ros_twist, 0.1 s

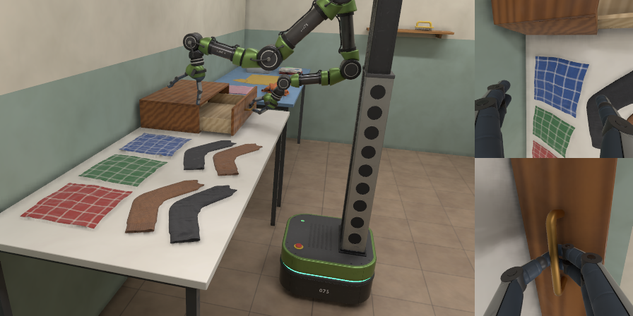R 498 -205 80, 91 0 -42, 42 0 91, 0, tips 0 -3 142, 12 1 144, -12 1 144. L 728 221 235, 48 0 -88, -88 0 -48, 126, tips 0 75 145, 12 -74 147, -12 -74 147. Base. Camera 95 1927 642, 20 -91 -37, -97 -23 3

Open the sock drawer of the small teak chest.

right_twist: {linear: {x: -0.020, y: 0.003, z: 0.000}, angular: {x: 0.00, y: 0.00, z: 0.00}}
right_gripper: {position: 0.000}
right_thumb: {thumb_x: 0.000, thumb_y: 0.000, thumb_z: 0.000}
right_index: {index_x: 0.000, index_y: 0.000, index_z: 0.000}
right_middle: {middle_x: 0.000, middle_y: 0.000, middle_z: 0.000}
left_twist: {linear: {x: 0.000, y: 0.000, z: 0.000}, angular: {x: 0.00, y: 0.00, z: 0.00}}
left_gripper: {position: 0.126}
left_thumb: {thumb_x: 0.000, thumb_y: 0.000, thumb_z: 0.000}
left_index: {index_x: 0.000, index_y: 0.000, index_z: 0.000}
left_middle: {middle_x: 0.000, middle_y: 0.000, middle_z: 0.000}
cmd_vel: {linear: {x: 0.000, y: 0.000}, angular: {z: 0.00}}
